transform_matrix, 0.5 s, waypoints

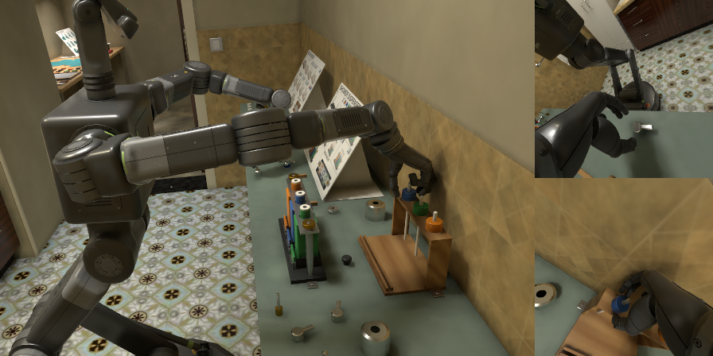R 699 -81 974, 0 0 -100, 100 0 0, 43, tips 15 18 124, 24 76 125, 6 75 125, -10 40 66, -21 39 59. L 362 410 878, 0 0 -100, 82 57 0, 46, tips 15 -17 124, 24 -77 126, 6 -77 125, -10 -40 66, -21 -39 60. Base. Camera 315 -964 1470, 5 90 -43, 99 -8 -7
right matrix: -0.004 1.000 -0.001 0.699 1.000 0.004 -0.002 -0.081 -0.002 -0.001 -1.000 0.974; gripper: 0.043; thumb: 0.015 0.018 0.124; index: 0.024 0.076 0.125; middle: 0.006 0.075 0.125; ring: -0.010 0.040 0.066; little: -0.021 0.039 0.059
left matrix: -0.569 0.822 0.000 0.362 0.822 0.569 0.000 0.410 0.000 0.000 -1.000 0.878; gripper: 0.046; thumb: 0.015 -0.017 0.124; index: 0.024 -0.077 0.126; middle: 0.006 -0.077 0.125; ring: -0.010 -0.040 0.066; little: -0.021 -0.039 0.060
base: 0.000 0.000 0.000

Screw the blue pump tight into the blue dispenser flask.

right matrix: -0.003 1.000 -0.001 0.699 1.000 0.003 0.000 -0.081 0.000 -0.001 -1.000 0.973; gripper: 0.022; thumb: 0.015 0.030 0.124; index: 0.024 0.064 0.125; middle: 0.006 0.064 0.125; ring: -0.010 0.040 0.067
left matrix: -0.569 0.822 0.000 0.362 0.822 0.569 0.000 0.410 0.000 -0.001 -1.000 0.878; thumb: 0.015 -0.016 0.125; little: -0.022 -0.039 0.059
